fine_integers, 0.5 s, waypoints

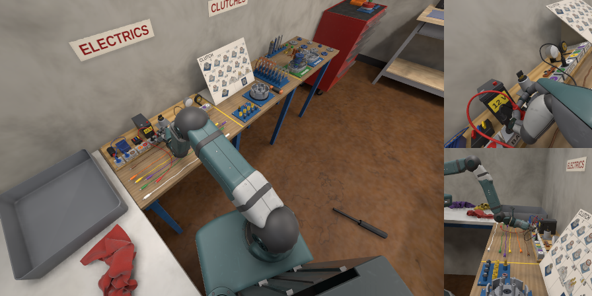R 707 320 896, 43 83 -36, 88 -48 -6, 0, tips 18 37 106, 19 57 109, 6 45 63. Base. Camera 10 152 1628, 56 -18 -81, -30 -95 0
70724,32013,89642,-18943,-10797,-12510,0,1812,3670,10609,1901,5658,10920,650,4458,6340,0,0,0

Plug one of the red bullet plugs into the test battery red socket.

65693,28890,95668,-19842,-12190,-11655,838,1795,3075,10600,1763,6445,10750,650,4250,7398,-6,0,-11
